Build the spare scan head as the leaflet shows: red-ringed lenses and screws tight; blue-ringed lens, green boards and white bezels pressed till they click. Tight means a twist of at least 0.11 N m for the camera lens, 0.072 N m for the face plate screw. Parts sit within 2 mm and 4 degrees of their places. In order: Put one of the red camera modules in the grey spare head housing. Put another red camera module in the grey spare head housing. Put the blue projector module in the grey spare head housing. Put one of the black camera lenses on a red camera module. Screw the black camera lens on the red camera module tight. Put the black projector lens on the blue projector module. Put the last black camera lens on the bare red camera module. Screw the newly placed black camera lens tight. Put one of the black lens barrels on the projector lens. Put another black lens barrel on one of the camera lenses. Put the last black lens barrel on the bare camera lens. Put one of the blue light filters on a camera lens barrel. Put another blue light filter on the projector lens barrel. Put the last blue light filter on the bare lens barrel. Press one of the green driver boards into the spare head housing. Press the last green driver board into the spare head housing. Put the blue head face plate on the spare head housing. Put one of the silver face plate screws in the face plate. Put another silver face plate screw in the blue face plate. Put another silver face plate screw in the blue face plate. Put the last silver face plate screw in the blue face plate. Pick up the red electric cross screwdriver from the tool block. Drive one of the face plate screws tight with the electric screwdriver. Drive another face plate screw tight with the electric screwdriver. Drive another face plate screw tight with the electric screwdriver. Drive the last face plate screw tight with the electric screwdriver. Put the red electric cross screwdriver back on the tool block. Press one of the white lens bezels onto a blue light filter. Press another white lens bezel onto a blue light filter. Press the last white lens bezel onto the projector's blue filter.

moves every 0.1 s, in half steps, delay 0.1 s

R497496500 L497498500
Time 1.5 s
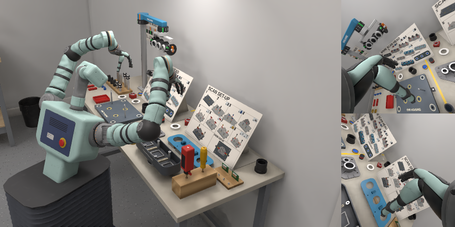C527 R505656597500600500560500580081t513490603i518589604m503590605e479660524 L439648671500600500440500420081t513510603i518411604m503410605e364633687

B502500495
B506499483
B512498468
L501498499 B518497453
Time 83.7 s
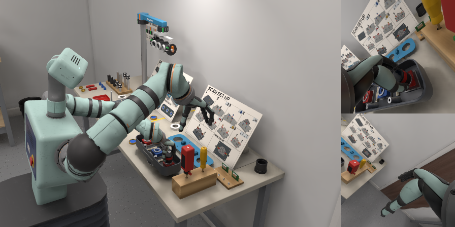C527 R520622467500600501587500550081t513490603i518589604m503590605e451609409 L500715558500600500435500424035t512485605i518437605m503437605e438677599

Lt500495500i500504500m500504500
Lt500495499i500502500m500501499
Lt501488497i500506499m500502499
Lt502481494i500511497m500504498
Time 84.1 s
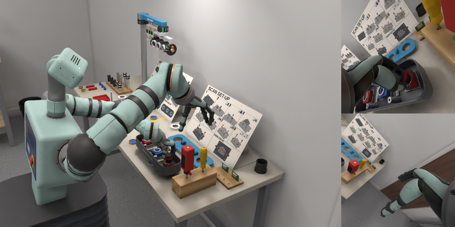C527 R520622467500600501587500550081t513490603i518589604m503590605e451609409 L500715558500600500434500424029t513482605i518440605m503441605e438677599

Lt502481495
Lt501481494i499514496m500507498
L499496501500520500500t501481495
L499494499500552500500
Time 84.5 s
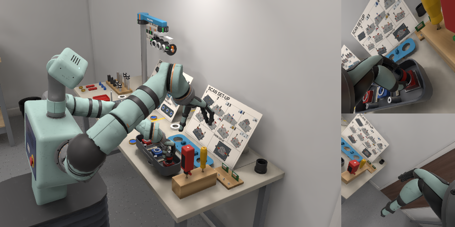C527 R520622467500600501587500550081t513490603i518589604m503590605e451609409 L500715558500600500433500426026t513480604i518440605m503442604e438677599

L497494500500578500500
L497494500500592500500
L496494498500596500500
L496496498499598499500t501482495i500513497m501505499
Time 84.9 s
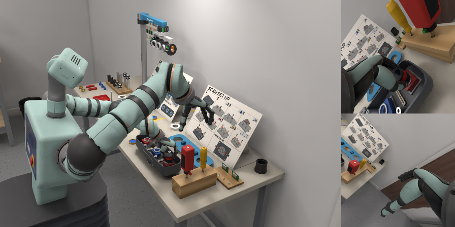C527 R520622468500600501587500550081t513490603i518589604m503590605e451609409 L500715557499600501403499477026t513480604i517440605m503442605e431681608

L497496500499598499500
L497496500497598500500t501483496
L496496501497598500500t501484496i499512497
L496496501497598500500t501485496e506502492
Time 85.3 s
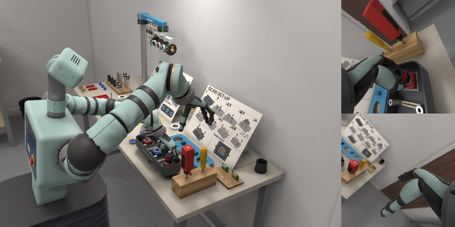C527 R520622468500600501587500550081t513490603i518589604m503590605e451609409 L500715557499600501413499550026t513480604i518440605m503442605e425681616

L497496500499598501500t501486497i499510498m500505499
L497496500499598501500t500487497m500504499
L496496498497598500500t500488497
L496496498499596499500i500509498
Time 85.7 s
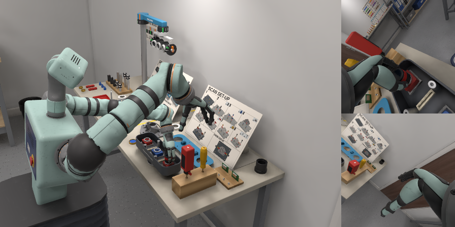C527 R520622468500600501587500550081t513490603i518589604m503590605e451609409 L500715557500600501471499596027t513481605i518440605m503442605e429680612

L497496500500596500500t500489498i500508498m501503499
L496496501501598501500t500490498
L494496500501590499500
L496496498501576499500i499507498
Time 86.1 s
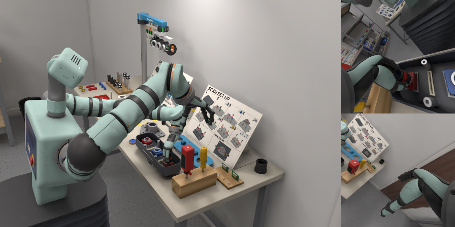C527 R520622468500600501587500550081t513490603i518589604m503590605e451609409 L500715557500600499543501590027t512481605i518441605m504442605e441673596

L494496500503552500500t501488497
L493496501503522500500t501487497i499508498m500503499
Lt501486497
Lt501484496i500510497m500504498
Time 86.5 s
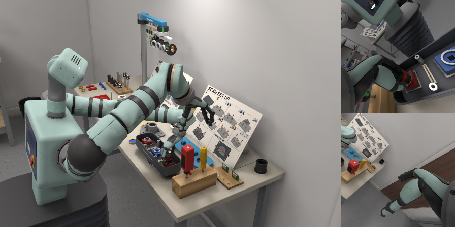C527 R520622467500600501587500550081t513490603i518589604m503590605e451609409 L500715557500600499569501572027t513481604i517441605m504442605e446667582

hold
Lt500492498i500505499m500502499
L497494500501500499500t500501500i499500500m500500501
Lt500501500i499499500m500499500
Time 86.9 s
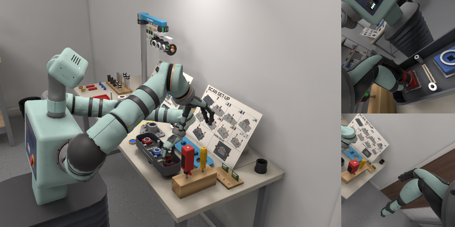C527 R520622468500600501587500550081t513490603i518589604m503590605e451609409 L500715557500600500569500572027t513482604i518441605m503442605e446667582

Lt500502500i500498500m500498500
L493496501t500502500i500497500m500497500
Lt500503500i500496500m500496500
Lt500505500i500495500m500493500
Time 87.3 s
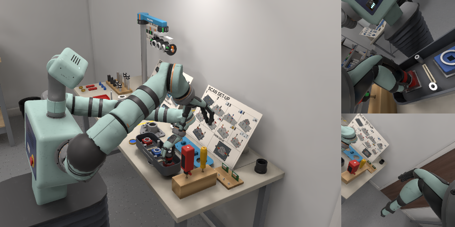C527 R520622468500600501587500550081t513490603i518589604m503590605e451609409 L500715557500600500569500572033t512485605i517438605m503440605e446667582

Li500496500m500494500
hold
Lt500501500
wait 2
L496496501500480500500
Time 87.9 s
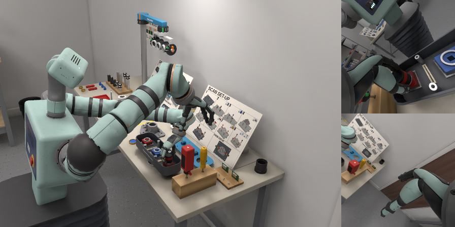C527 R520622468500600501587500550081t513490603i518589604m503590605e451609409 L500715557500600500569500572043t512489605i517433605m503433605e446667582

L496494501503446500500
L494494503503422500500
L496496504500410500500
L497496503499404499500
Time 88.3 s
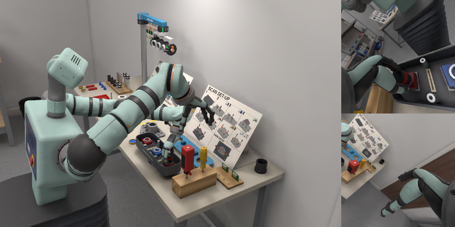C527 R520622467500600501587500550081t513490603i518589604m503590605e451609409 L500715557500600502539498592043t512489605i517433605m503433605e441672595

L497496500499402499500
L499496499497402500500
L500496500497402497500
L499498501497402497500
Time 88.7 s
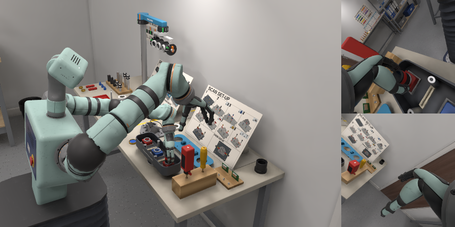C527 R520622468500600501587500550081t513490603i518589604m503590605e451609409 L500715557498600502467497594043t512489605i517433605m503433605e430678611

L497496503499402499500
L497496503499402499500e494496511
L497496500499404499500
L499496501499404499500
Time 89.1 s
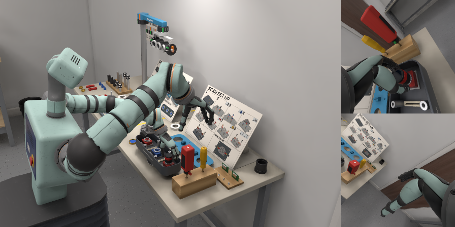C527 R520622468500600501587500550081t513490603i518589604m503590605e451609409 L500715557498600501411498546043t512489605i517433605m503433605e425677617

L499496501501402499500
L499496501501402499500
L499496501501402499500
L499496501501410501500
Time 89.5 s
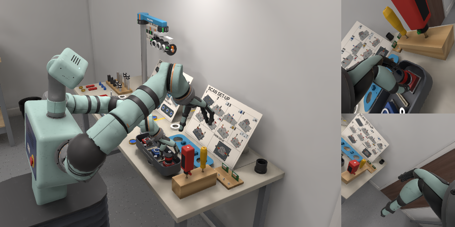C527 R520622467500600501587500550081t513490603i518589604m503590605e451609409 L500715558499600499404499473043t512489605i517433605m503433605e431675611

L499496501501422501500
L496496501503448500500
L496496501503480500500
hold
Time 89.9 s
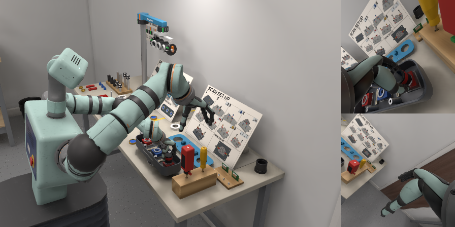C527 R520622467500600501587500550081t513490603i518589604m503590605e451609409 L500715558500600498434499425043t512489605i517433605m503433605e439672601

hold
Lt500499500
Lt500494500i500505500m500505500
hold
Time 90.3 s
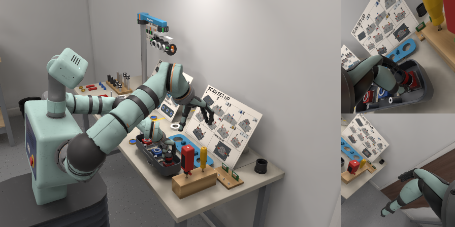C527 R520622468500600501587500550081t513490603i518589604m503590605e451609409 L500715558500600499435499424043t512489605i517433605m503433605e439671600

Li500505500
Lt500495500i500505500m500505500
L497496500500498500500t500499500i501500500m500499500
Lt501494499i500502500m500501500
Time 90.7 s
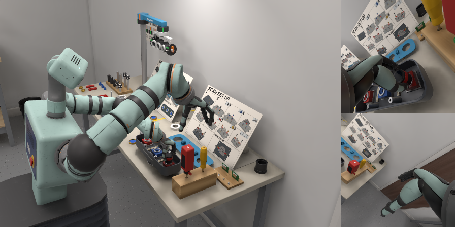C527 R520622467500600501587500550081t513490603i518589604m503590605e451609409 L500715558500600499435499424032t512484605i517439605m503439605e439671600

Lt501487497i500507498m500502499
Lt502480494i499512497m500506498
Lt502482495
Lt502482495i500514497m500506499
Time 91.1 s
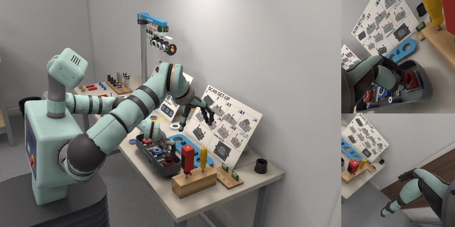C527 R520622467500600501587500550081t513490603i518589604m503590605e451609409 L500715558499600499435499424027t513480604i518440605m503441604e440671600

L497498500500522500500
L497500500501554499500
L496500498501578499500
L496500498500590500500
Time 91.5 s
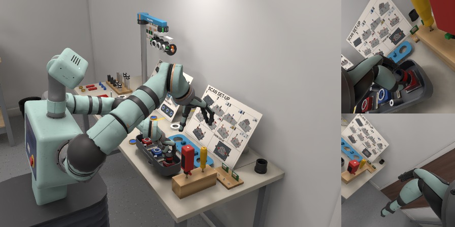C527 R520622467500600501587500550081t513490603i518589604m503590605e451609409 L500715558500600500422499438026t513480604i519441605m503442605e437674604

L499500499500596500500
L499500499499598499500
L496500498497598500500
L496500498499598501500
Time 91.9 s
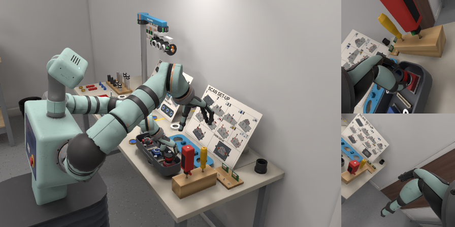C527 R520622468500600501587500550081t513490603i518589604m503590605e451609409 L500715557500600501400500505026t512480604i519441605m503442604e428677614

L496500498499598501500
L496500498497598500500
L496500498497598500500
L496500498499598501500
